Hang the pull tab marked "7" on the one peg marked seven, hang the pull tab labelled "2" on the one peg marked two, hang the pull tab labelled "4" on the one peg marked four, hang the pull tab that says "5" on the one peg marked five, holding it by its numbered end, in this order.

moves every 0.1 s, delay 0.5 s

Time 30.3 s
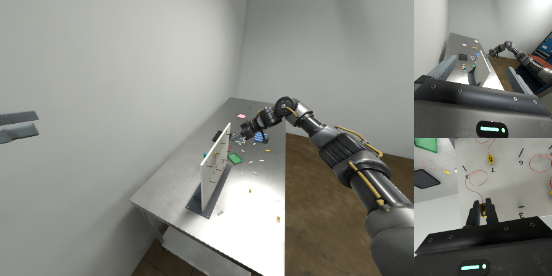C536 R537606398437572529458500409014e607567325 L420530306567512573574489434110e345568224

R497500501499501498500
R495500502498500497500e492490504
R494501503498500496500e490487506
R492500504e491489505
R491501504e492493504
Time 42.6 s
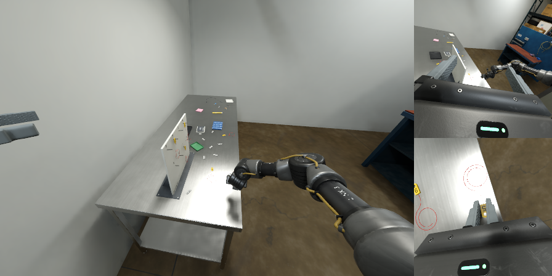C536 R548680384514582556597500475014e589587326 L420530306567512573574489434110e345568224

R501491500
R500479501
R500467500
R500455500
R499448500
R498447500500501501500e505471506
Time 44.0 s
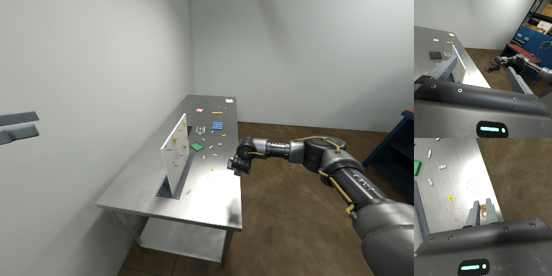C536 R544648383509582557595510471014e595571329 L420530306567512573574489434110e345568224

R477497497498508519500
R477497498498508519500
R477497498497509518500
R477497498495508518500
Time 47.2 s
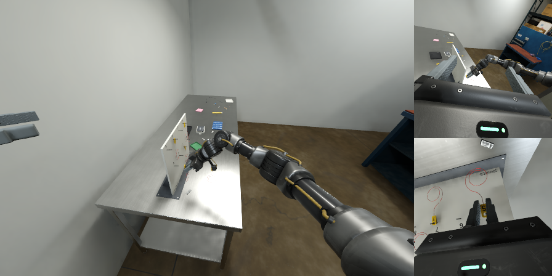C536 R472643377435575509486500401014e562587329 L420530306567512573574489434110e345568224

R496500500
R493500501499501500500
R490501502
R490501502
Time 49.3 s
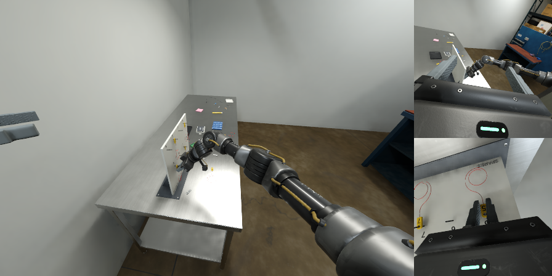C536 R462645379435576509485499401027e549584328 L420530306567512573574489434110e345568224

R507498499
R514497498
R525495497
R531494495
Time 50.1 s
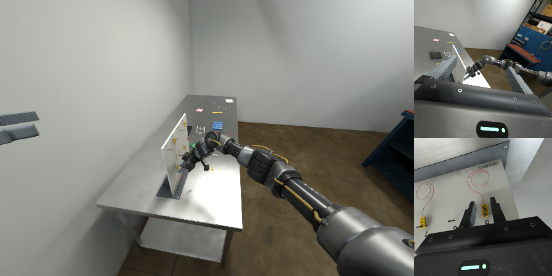C536 R467644378435576510485500401032e556586328 L420530306567512573574489434110e345568224

R514498497
hold
hold
hold
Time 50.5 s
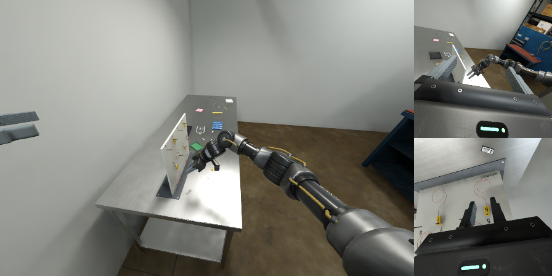C536 R481641376435575510485500401032e571588328 L420530306567512573574489434110e345568224

hold
hold
hold
hold
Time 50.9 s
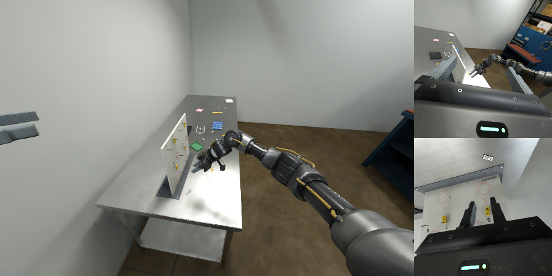C536 R484640375435575510485500401032e575589328 L420530306567512573574489434110e345568224

hold
hold
hold
hold
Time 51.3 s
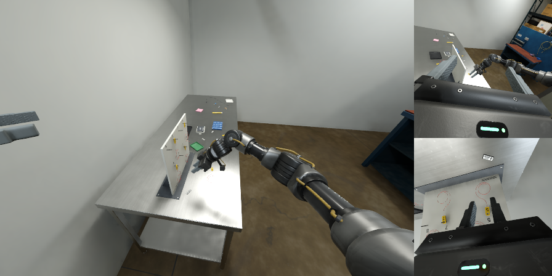C536 R484640375435576509485500401032e575588328 L420530306567512573574489434110e345568224

hold
hold
hold
hold
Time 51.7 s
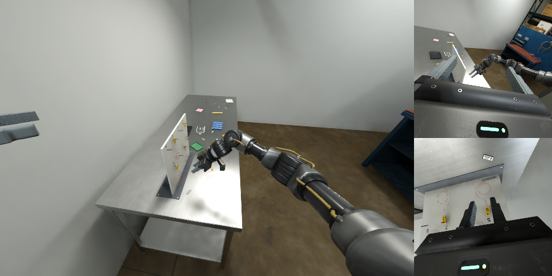C536 R484640375435576509485500401032e575588328 L420530306567512573574489434110e345568224

done
